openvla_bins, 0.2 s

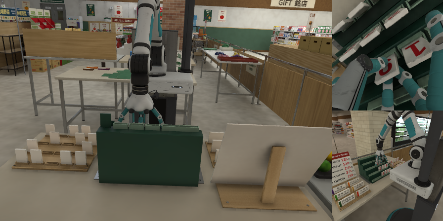R -101 75 942, -4 94 34, 0 34 -94, 9, tips 0 -12 147, 89 -29 145, 8 10 147, -7 10 147, -89 -29 145. Base. Camera 531, 4 -94 -34

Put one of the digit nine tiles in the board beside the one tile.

128 128 128 128 128 128 24 128 124 128 131 127 126 130 130 128 126 130 128 125 127 126 128 128 128
